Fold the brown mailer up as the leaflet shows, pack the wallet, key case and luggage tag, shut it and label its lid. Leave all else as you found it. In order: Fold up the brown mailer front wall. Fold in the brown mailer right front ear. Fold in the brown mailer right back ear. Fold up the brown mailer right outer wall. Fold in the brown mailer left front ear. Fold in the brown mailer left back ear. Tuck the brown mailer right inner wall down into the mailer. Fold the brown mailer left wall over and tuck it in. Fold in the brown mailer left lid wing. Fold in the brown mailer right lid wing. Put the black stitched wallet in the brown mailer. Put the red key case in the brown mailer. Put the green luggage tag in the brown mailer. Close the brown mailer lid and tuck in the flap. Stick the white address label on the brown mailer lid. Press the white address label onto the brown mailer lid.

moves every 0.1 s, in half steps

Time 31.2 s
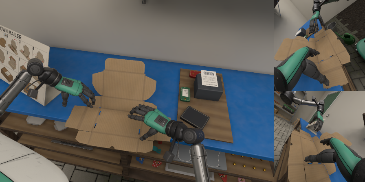C548 R505658344460587529430450552092t536505626i522612622m504613625r487615618l469611598e548658243 L437651366501600500400501501096t515512623i521399626m504393626r487393622l472396602e361638315

Rt468472498r501487505
Rt488490497m500496500l502495503
R496500495501500502500t496498499i500496501m500496500r500495501l502496503 L506502499t500495502i500500499m500503500r500503500l500502501
R479508477506500508500 L541512503500504500500t500494502i500502500m500505500r500505500l500503502
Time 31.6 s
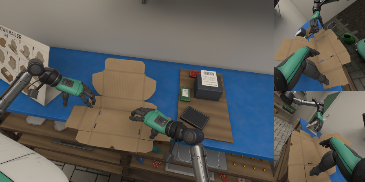C548 R504658344459586530431449552096t515489623i521602625m504605625r488605622l472602603e548658243 L438651366501600500400501501096t515509624i521401626m504395626r487395622l472397603e362638315

R462516454514500516500t499504501r500497500l500499501 L582522507500510500500t500495501
R450520439516502521500t500505501r500497500 L606530507500514500500i500498499m500504500r500504500
R450520437517502523500t500511502i500501500m500498500r500495500l500497502 L609532508500514500500t500497501i500494499m501500500l500502501
R448522438517502523500t500503500i500501499m500495500l500498501 L604538508500512500500t500487502i500499500m500503500
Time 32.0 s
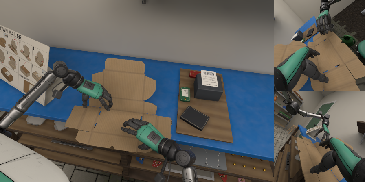C548 R495661334450577538438437547090t515496625i521599626m504603625r488601622l472600605e540664228 L456656367501600499400501509089t515506625i521403627m504399626r487400622l472399604e376638321

R447524441517502523500t500503500r500495500l500496502 L597548506502512499500t500500499i500498499m500502500
R444530453517502523500i500498499m500495500r500496500l500498501 L572572505t500496501
R442534469517502523500t500504500i500497500m500495500r500495500l500498501 L544588504502504499500t500488501i500504501m500504500
R445540499517500523500i500496500m500495500l500497501 L517578503t500504499i500497498m500500499
